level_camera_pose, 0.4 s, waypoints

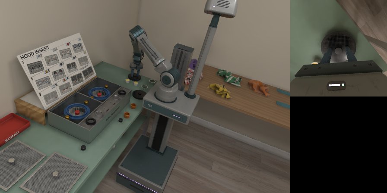R 63 965 1758, -1 100 0, 91 1 43, 46. Base. Camera 1834, 9 56 83, 99 -16 0
R516741689499600500591501543046 B500500500

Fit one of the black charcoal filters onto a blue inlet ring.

R516741689499600499591501543000
